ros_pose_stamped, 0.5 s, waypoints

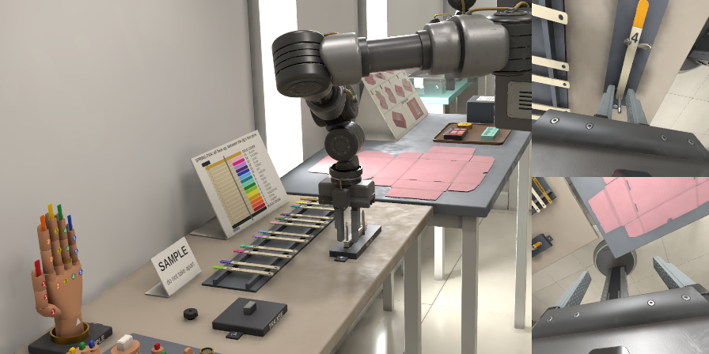R 356 -151 296, 0 0 -100, 0 -100 0, 110. L 395 314 38, 0 0 -100, -97 -23 0, 21. Camera -532 1737 665, 60 -75 -28, -79 -61 -6
right_pose: {position: {x: 0.3559, y: -0.1506, z: 0.2958}, orientation: {x: -1.000, y: 0.000, z: 0.000, w: 0.001}}
right_gripper: {position: 0.1100}
left_pose: {position: {x: 0.3947, y: 0.3137, z: 0.0379}, orientation: {x: -0.786, y: 0.619, z: 0.003, w: 0.001}}
left_gripper: {position: 0.0213}

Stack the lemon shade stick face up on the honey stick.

right_pose: {position: {x: 0.3558, y: -0.1506, z: 0.2959}, orientation: {x: -1.000, y: 0.001, z: 0.000, w: 0.001}}
left_pose: {position: {x: 0.3948, y: 0.3140, z: 0.0661}, orientation: {x: -0.821, y: 0.571, z: 0.003, w: 0.000}}
